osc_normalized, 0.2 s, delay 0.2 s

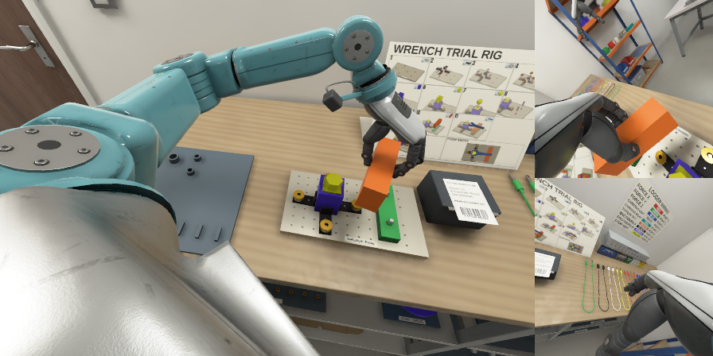R 538 -279 345, 1 1 -100, 100 0 1, 96, tips 15 -12 123, 21 106 124, 4 106 125. L 480 160 181, -1 -3 -100, -38 92 -3, 34, tips 15 -21 124, 24 -71 126, 7 -71 125. Base. Head 50 50. Camera 105 59 517, 42 49 -76, 76 -65 0

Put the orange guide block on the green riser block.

[0.000, 0.000, 0.000, 0.000, 0.000, 0.000, -1.00, 0.000, 0.000, 0.000, 0.000, 0.000, 0.000, 0.000, 0.000, 0.000, 0.044, -0.044, -0.206, -0.001, 0.012, 0.069, 0.60, 0.000, 0.007, 0.001, -0.004, -0.007, 0.003, 0.001, -0.007, 0.006, 0.000, 0.000, 0.000, 0.000, 0.000]
